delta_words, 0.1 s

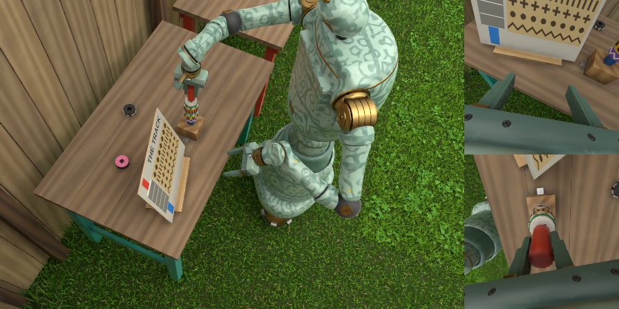R -49 1185 896, 0 100 1, -96 0 27, 29. L 102 1288 656, -78 62 9, 12 1 99, 80. Base. Camera 2171, 8 88 47, 100 -9 0

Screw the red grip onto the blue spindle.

R left 1 down 1 close 13 L right 0 B500500500
